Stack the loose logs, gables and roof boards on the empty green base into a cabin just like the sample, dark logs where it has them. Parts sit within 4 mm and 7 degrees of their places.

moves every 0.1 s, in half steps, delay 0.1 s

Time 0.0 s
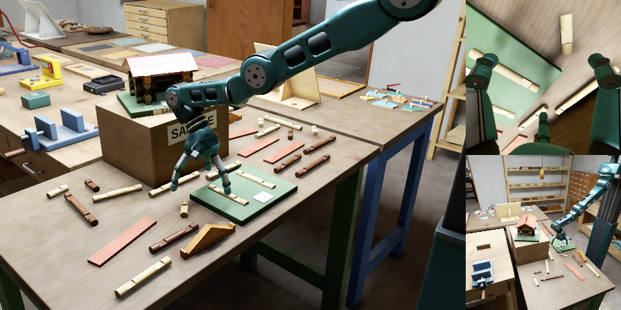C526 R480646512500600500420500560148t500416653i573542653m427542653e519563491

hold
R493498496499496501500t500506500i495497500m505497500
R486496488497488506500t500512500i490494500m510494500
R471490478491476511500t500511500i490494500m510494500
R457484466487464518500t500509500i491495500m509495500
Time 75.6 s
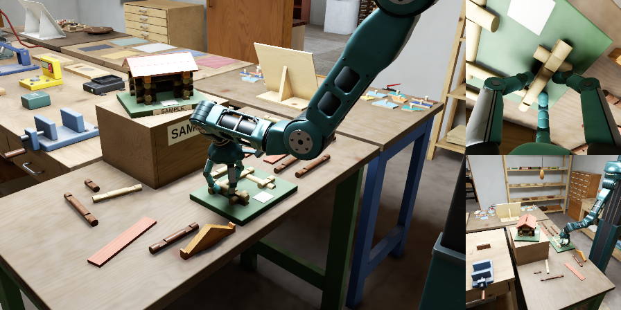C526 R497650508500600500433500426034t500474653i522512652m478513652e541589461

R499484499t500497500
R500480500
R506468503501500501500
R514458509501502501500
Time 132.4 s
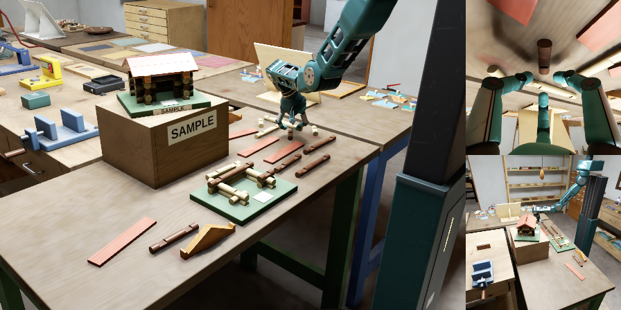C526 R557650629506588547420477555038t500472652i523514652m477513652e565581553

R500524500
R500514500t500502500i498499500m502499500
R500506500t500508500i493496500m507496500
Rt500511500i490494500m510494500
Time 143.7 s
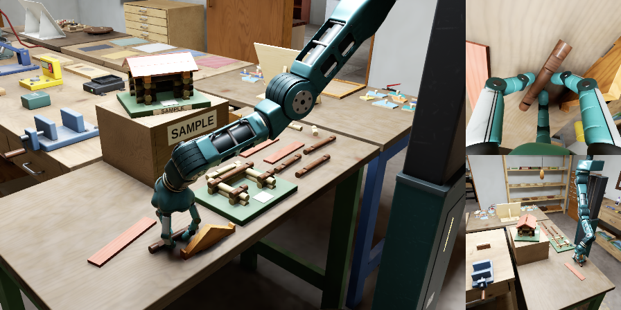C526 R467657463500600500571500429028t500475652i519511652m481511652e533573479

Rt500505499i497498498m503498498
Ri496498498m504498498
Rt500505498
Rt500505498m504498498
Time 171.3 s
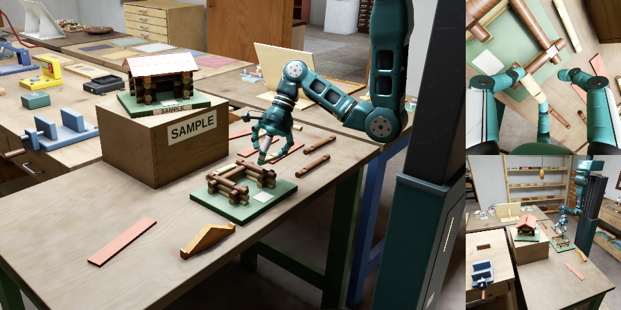C526 R524634530477594524531484594063t500458652i530518652m464521652e596596500

R493510489
hold
hold
R500500500499498502500
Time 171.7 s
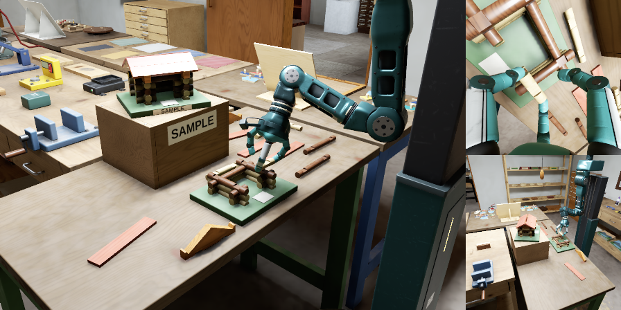C526 R522636527475594524525482595063t500458652i530518652m464521652e597596501

hold
hold
R503508497
R505516497501498498500
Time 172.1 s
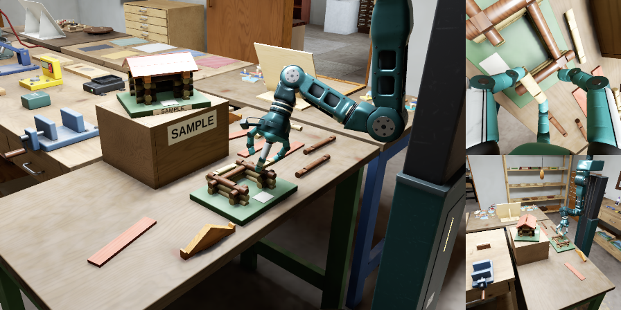C526 R522636527474594523524483596063t500458652i530518652m464521652e597596501

R504516498
R500510500
R500506500
R499504502
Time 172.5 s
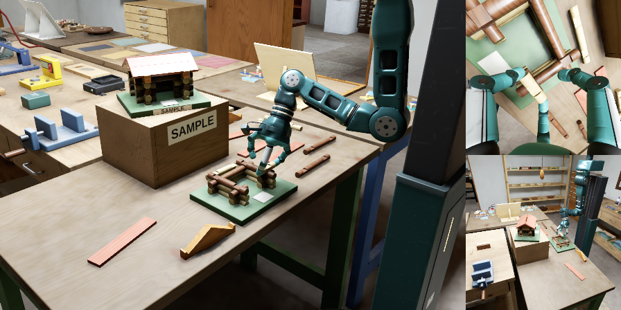C526 R522639527475594523523482596063t500458652i530518652m464521652e598596500

R497502500
hold
R500500497
R503502497
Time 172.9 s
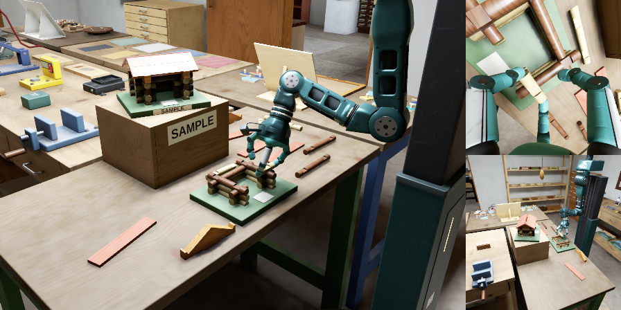C526 R522639527475594523523482596063t500458652i530518652m464521652e598596500

R503502500
R503500503
R502500504
R499502504
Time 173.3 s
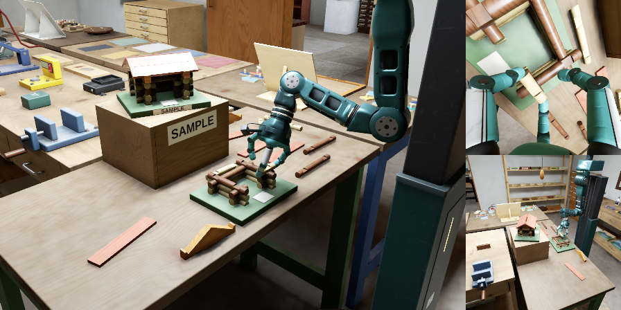C526 R523639527475594523523482596063t500458652i530518652m464521652e598596500

R499504502
R498504499
R500502497
hold
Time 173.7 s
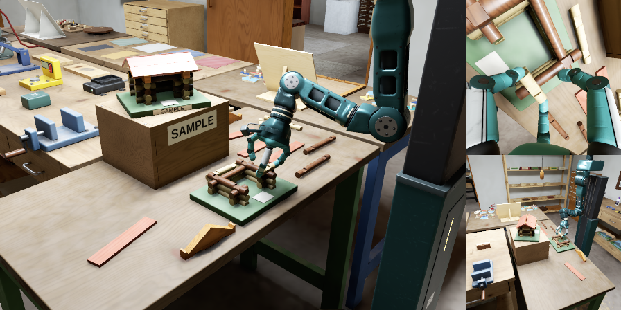C526 R522640527475594523523482596063t500458652i530518652m464521652e598596500

hold
hold
Rt500503500m503499500
Rt500501500m501500500
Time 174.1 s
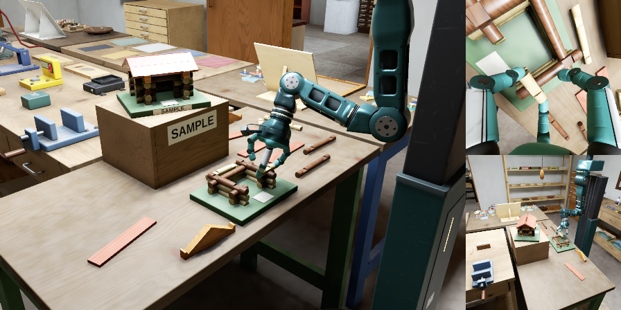C526 R522640527475594523523482596063t500458652i530518652m464521652e598596500

Rt500499500i501501500m499500500
Rt500498500i502501500m499501500
Rt500497500i503502500m498501500
Rt500497500i503502500m498501500
Rt500494500i510506501m494503500
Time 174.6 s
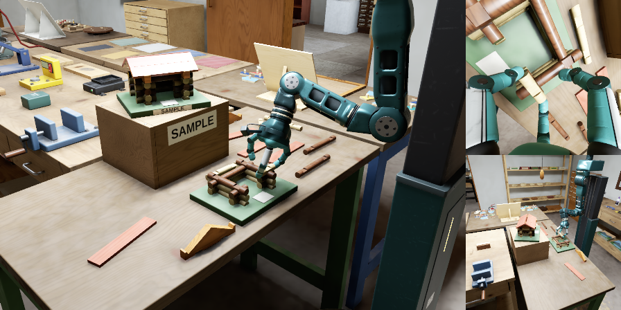C526 R522640527475594523523482596067t500455653i532518652m462522653e598596500

Rt500496500m496503500
hold
Ri503502500
R500498500t500497500i504502500m497502500
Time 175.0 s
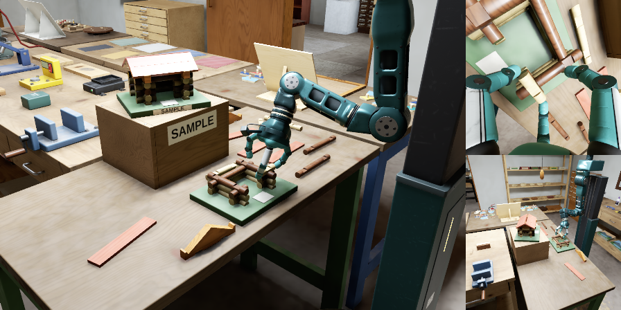C526 R522640527475594523523482596080t500451653i541524653m458524653e598596500

R500494500
R500486500
R500478500500500503500
R505470510500504506500
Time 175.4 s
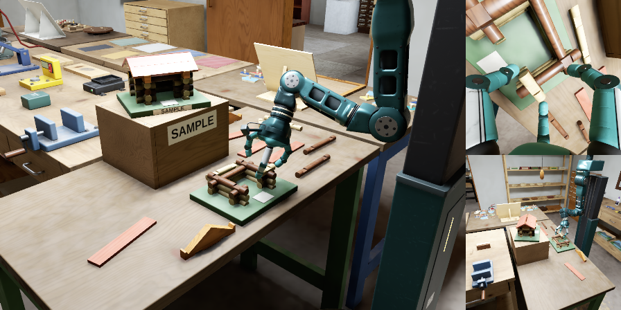C526 R522639527475594523523482596087t500448653i544526653m455526653e598596500

R516464521498510509500
R526464538497516510500t500506500i495497500m505497500
R534474552495524512500t500511500i490494500m510494500
R541482563495528512500t500512500i490494500m510494500
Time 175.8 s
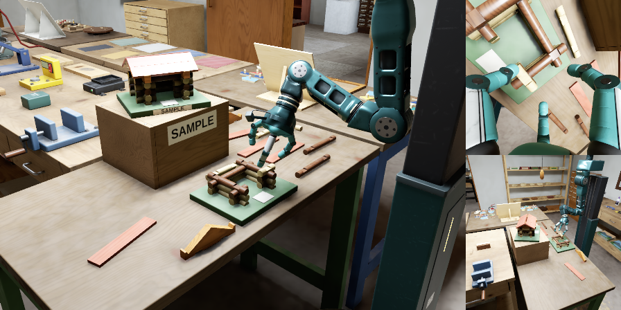C526 R525631531471593524530485594085t500449653i544525653m456525653e599596497

R544488569494532510500t500512500i489494500m510494500
R548492577495534509500t500513500i489494500m511494500
R552494584495538509500t500503499i496498499m504498499
R559496592495542506500t500505498i493496498m507496498
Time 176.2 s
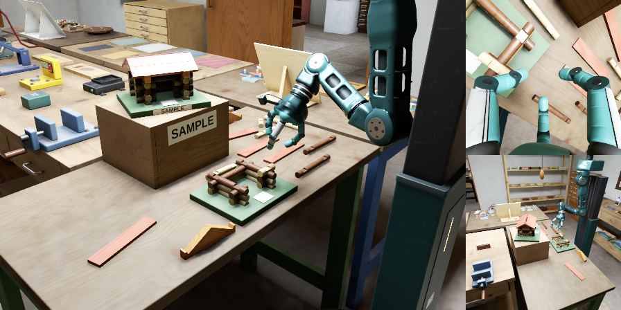C526 R535628546468591527552493585055t500465653i531518653m469518653e594595492

R564498601493546505500t500503500i497498500m503498500
R567500606490550502500t500504500i497498500m503498500
R569500611490552499500t500504499i496498499m504498499
R568500612487552497500t500501500i499500500m501500500
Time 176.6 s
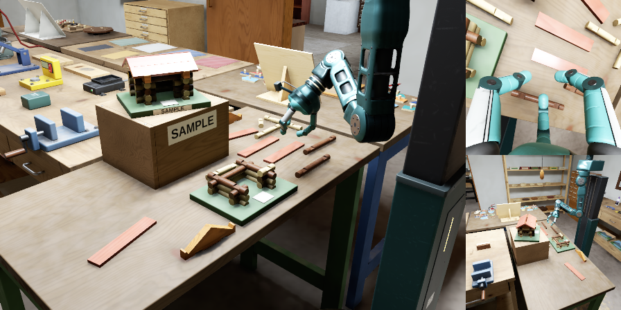C526 R549628568474591531578501563044t500470652i526515652m474515652e586597499

R569500613484552497500t500499501i501501501
R568502612480554496500i502501501
R566506611478554495500
R566514611478552495500
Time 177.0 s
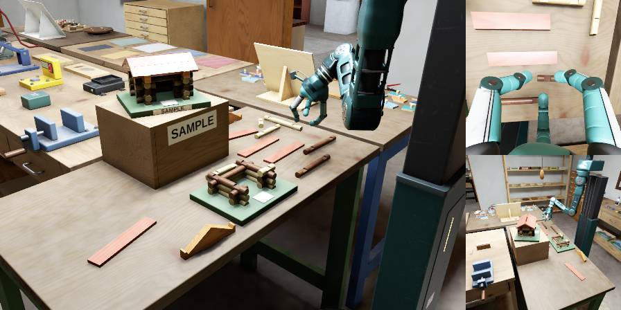C526 R564628592486595526596506528042t500470653i525515652m475515652e586596519

R564524607477550496500
R557536593477546496500
R548548577478538495500
R533556557484528494500
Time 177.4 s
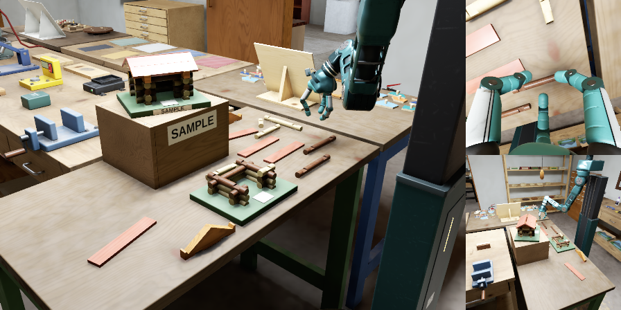C526 R578633614496599511599505491043t500470653i526515652m475515652e590590541

R518554534488516495500
R507546516493508496500
R502532507496502499500
R499520502
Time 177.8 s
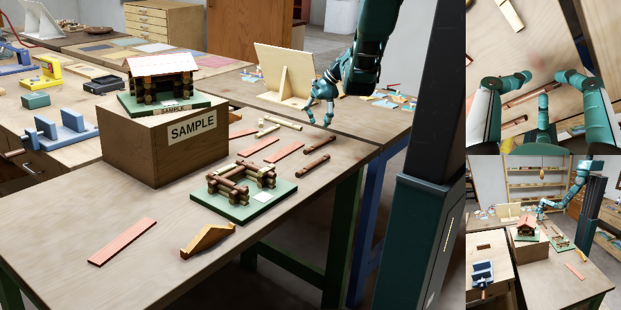C526 R584645622500600500597500476043t500470653i526515652m475515652e591584552

hold
hold
hold
B504500500
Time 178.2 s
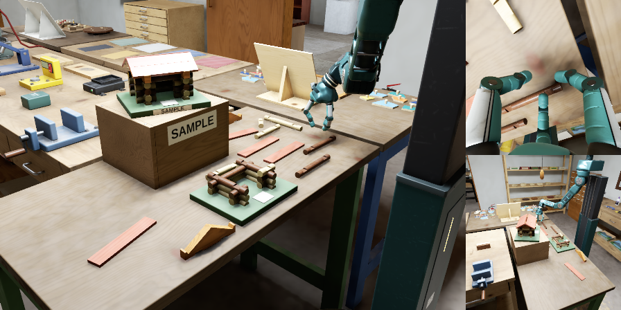C526 R584647622500600500597500476043t500470653i526515652m475515652e592584553

B514500500
B528500501
B542500502
B552500502
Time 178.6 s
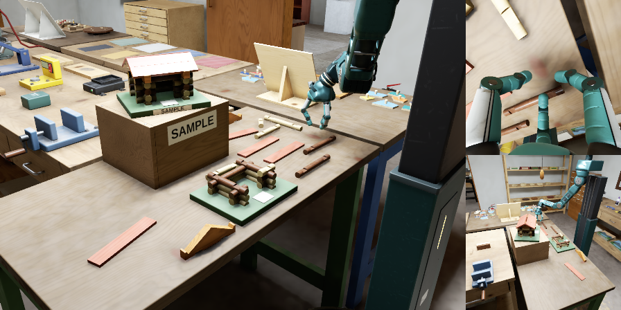C526 R578646627499600501597501476043t500470653i526515652m475515652e583584560

B557500502
B558500502
B555500502
B547500502
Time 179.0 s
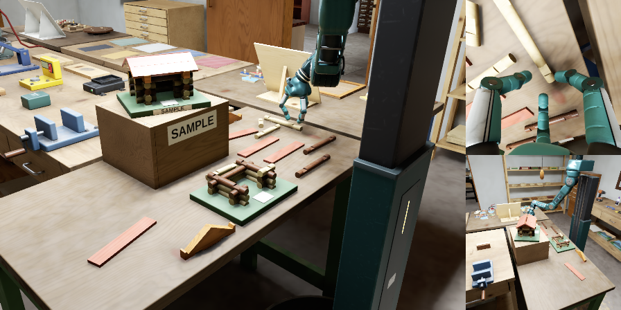C526 R560647643500600500597500477043t500470653i526515652m475515652e569584573

B537500501
B522500501
hold
hold
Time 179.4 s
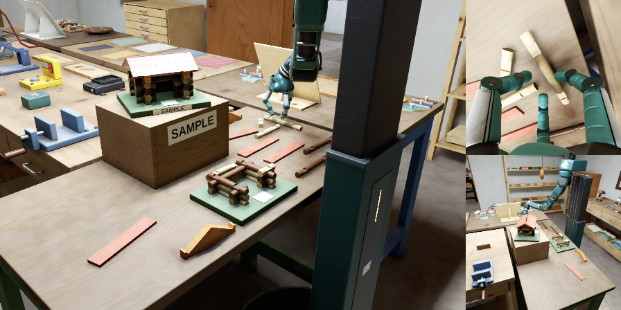C526 R548648654500600500597500477043t500470653i526515652m475515652e557584584

hold
hold
hold
hold
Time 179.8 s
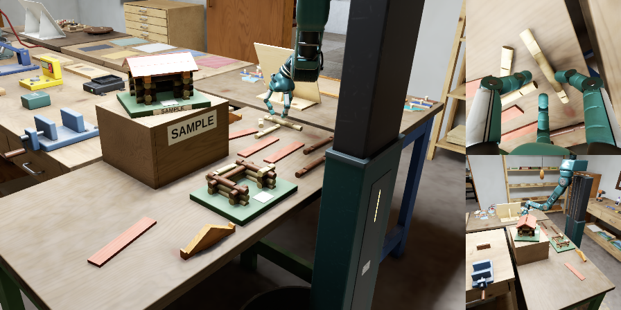C526 R549647653500600500597500477043t500470653i526515652m475515652e557584584

hold
hold
hold
R508508494
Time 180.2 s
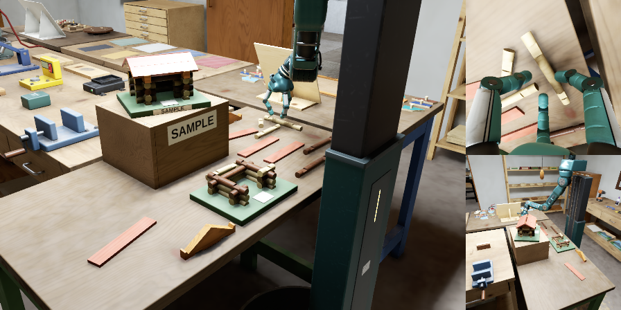C526 R548647653500600500597500477043t500470653i526515652m475515652e557584584

R511518494
R510522495
R508522497500502500500
R505526497
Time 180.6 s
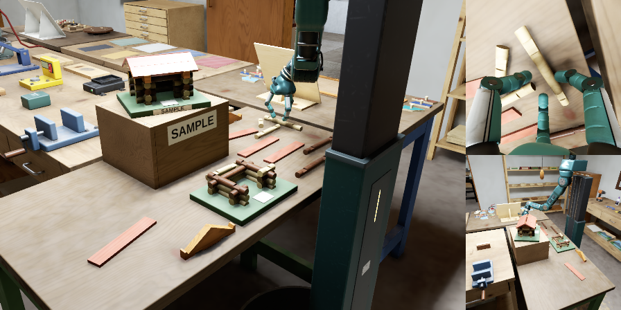C526 R550650652500600500597500477043t500470653i526515652m475515652e558584583

R503530500
R500524500
R500516500t500503500i498499500m501499501
Rt500509500i493496500m506496501
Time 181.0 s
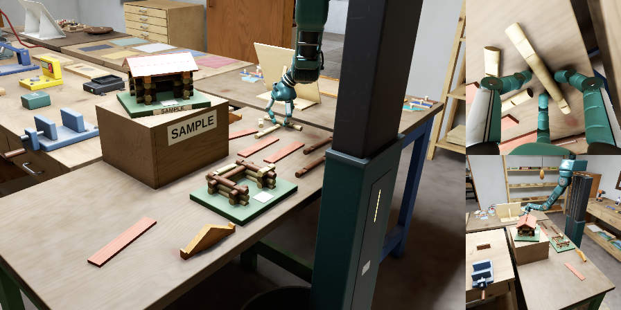C526 R551656652500600500597500476043t500470653i526515652m475515652e558584584

Rt500507500i495497500m505497500
Rt500505498i494497498m506497498
Rt500502500i498499500m502499500
Rt500504500i500500501m504498500
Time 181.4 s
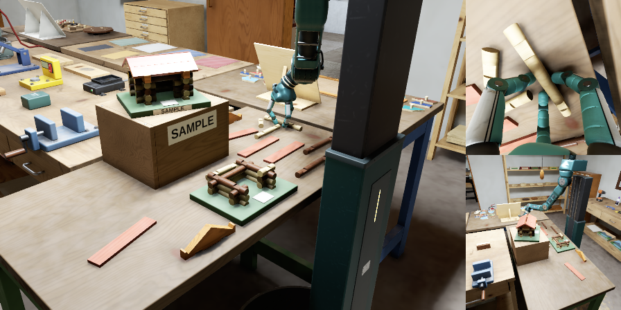C526 R551657652500600500597500476030t500477652i521512652m480512652e558583584

Rt500499500i501500500
Rt500501499i497498498m502499499
Rt500503498i493496497m504498497
hold
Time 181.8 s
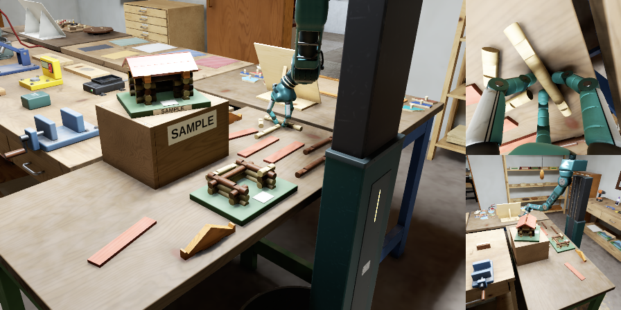C526 R551657652500600500597500476027t500479652i521512652m482510652e558583584

hold
hold
R500490500
R500478497
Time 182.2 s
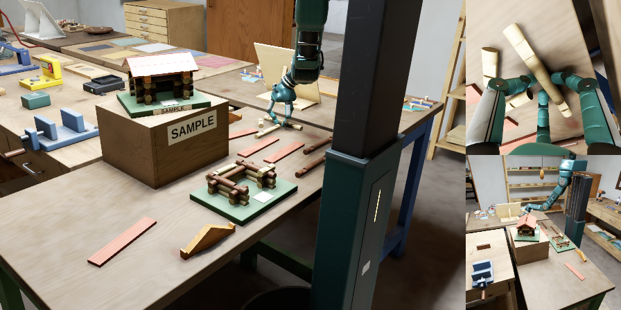C526 R551657652500600500597500476025t500480651i520512652m483510651e558583584

R500464494
R496452486500498500500
R486444470500494500500
R476446448500488500500
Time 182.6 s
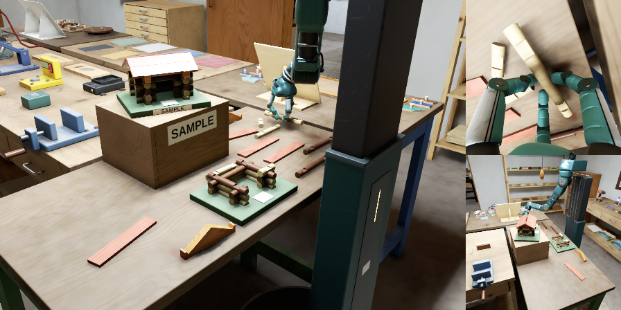C526 R551649651500600500597500477025t500480651i520512652m483510651e558585581

R465456425500484500500
R456466404498482499500
R451478392497478500500
R449488387499476502500
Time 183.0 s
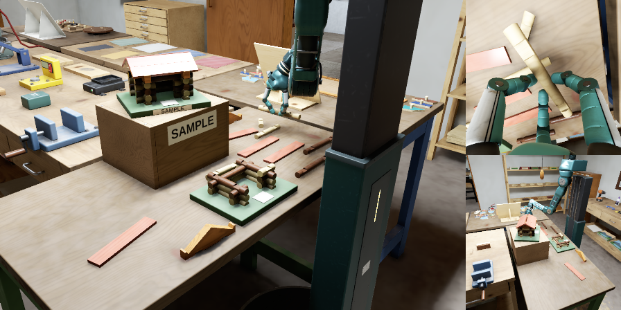C526 R544639635500600501599500488025t500480651i520512652m483510651e554592568

R448496386499476502500
R449502385497476500500
R448506383497476500500
R451506389500478500500
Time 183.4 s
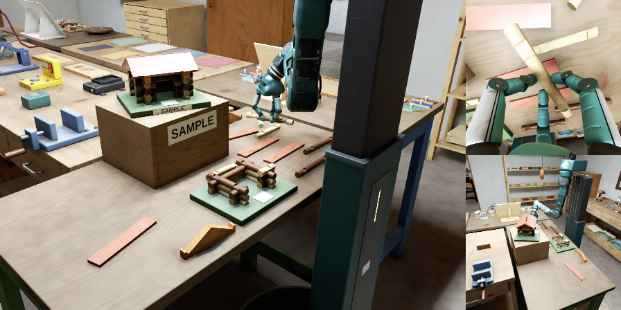C526 R533638611500600501600500505025t500480651i520512652m483510651e551597547

R456508404500482500500
R466510423497484500500
R478514449497490500500
R487514473499494502500
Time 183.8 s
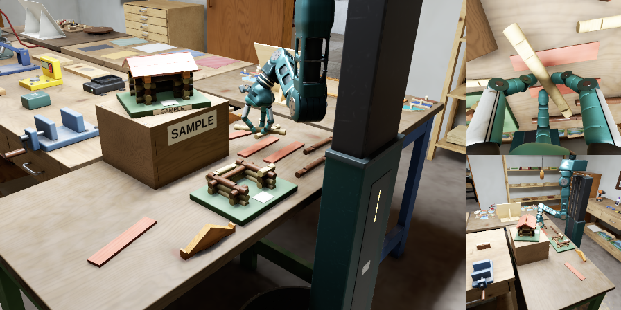C526 R523640590501600501598499520025t500480651i520512652m483510651e553597530

R494510489
R498504496
hold
hold
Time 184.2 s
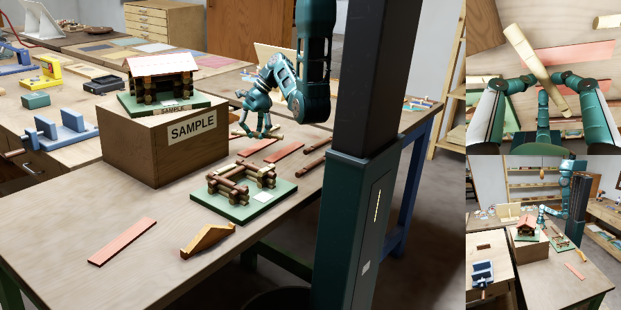C526 R522642586500600500597500522025t500480651i520512652m483510651e554596526

B499500500
B491500500
B480500500
B473500500
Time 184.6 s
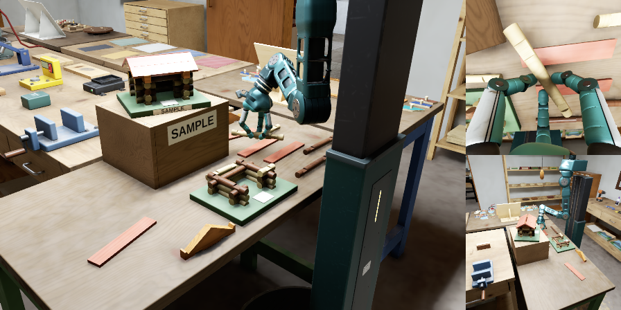C526 R522642585500600500597500522025t500480651i520512652m483510651e555596525

B477500500
hold
hold
hold
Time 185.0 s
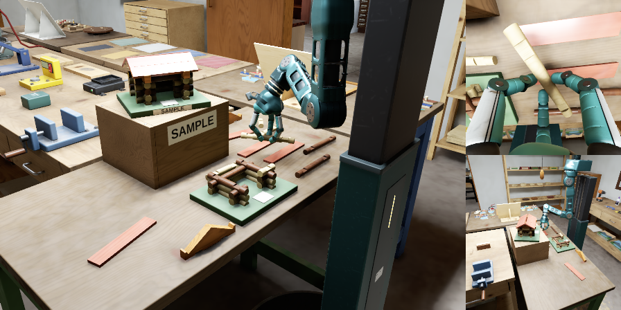C526 R531641577499600501597500522025t500480651i520512652m483510651e561596520

hold
hold
hold
hold
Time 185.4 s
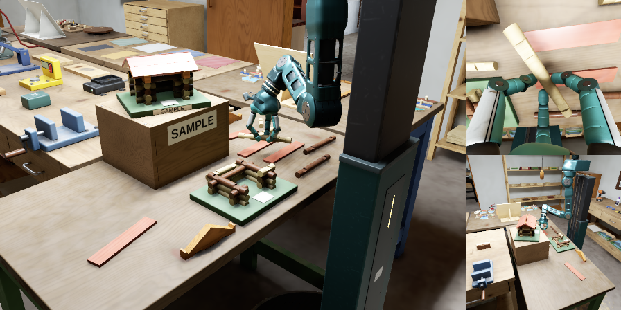C526 R528642580500600500597500522025t500480651i520512652m483510651e561596520

hold
hold
hold
R500488500
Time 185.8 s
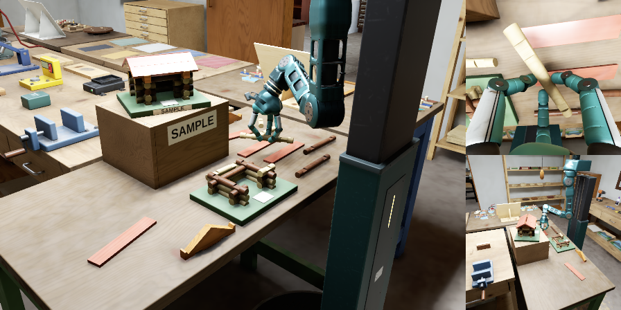C526 R529642579500600500597500522025t500480651i520512652m483510651e561596520

R502472491500498500500
R493460475500488500500
R480458456500474500500
R461466432500458500500
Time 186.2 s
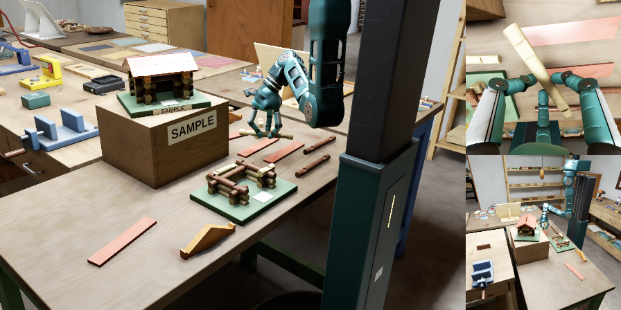C526 R528636577500600500597500526025t500480651i520512652m483510651e561596520

R451478410498444499500
R449488403498442499500
R452494406499444502500
R455498411497446503500
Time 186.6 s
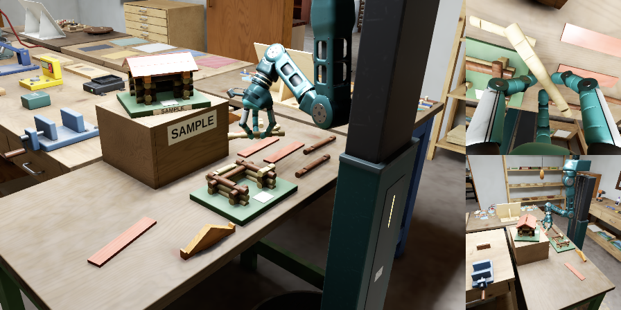C526 R519631559501600501580498559025t500480651i520512652m483510651e568596518

R455502414496448502500
R453506414497448500500
R453510417497448500500
R459516425497454500500
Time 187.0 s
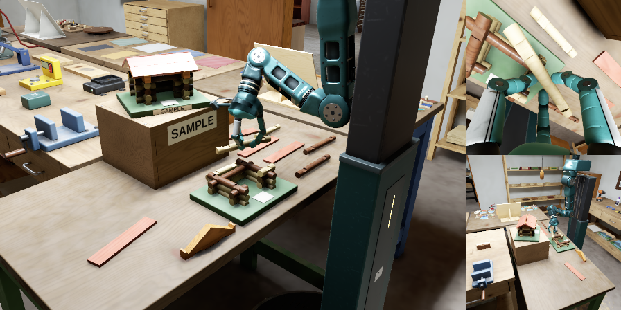C526 R509631540501600501551499586025t500480651i520512652m483510651e571596524

R466520436499462502500
R477524456497474503500
R487526478496486502500
R494516492
